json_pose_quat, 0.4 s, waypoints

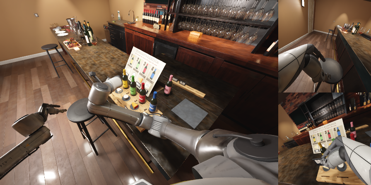R 694 -19 229, 82 23 -52, 26 -97 -1, 0, tips 17 43 134, 18 58 135, 7 48 68, -11 47 60. L 691 332 86, 51 -49 -70, -70 -72 -1, 29, tips 13 -19 134, 17 -83 136, 7 -47 80, -11 -44 72. Base. Head -18 44. Camera 134 -22 633, 68 -23 -69, -31 -95 0
{"right": {"position": [0.694, -0.019, 0.229], "rotation": [0.067, -0.865, -0.114, -0.483], "gripper": 0.000, "thumb": [0.017, 0.043, 0.134], "index": [0.018, 0.058, 0.135], "middle": [0.007, 0.048, 0.068], "ring": [-0.011, 0.047, 0.060]}, "left": {"position": [0.691, 0.332, 0.086], "rotation": [0.142, 0.854, -0.348, 0.359], "gripper": 0.029, "thumb": [0.013, -0.019, 0.134], "index": [0.017, -0.083, 0.136], "middle": [0.007, -0.047, 0.080], "ring": [-0.011, -0.044, 0.072]}, "base": [0.000, 0.000, 0.000], "head": [-0.320, 0.763]}

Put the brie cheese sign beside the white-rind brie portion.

{"right": {"position": [0.748, -0.011, 0.116], "rotation": [0.071, -0.866, -0.113, -0.482], "thumb": [0.017, 0.053, 0.130], "index": [0.019, 0.048, 0.132], "ring": [-0.011, 0.046, 0.060]}, "left": {"position": [0.691, 0.330, 0.087], "rotation": [0.142, 0.854, -0.349, 0.358]}}
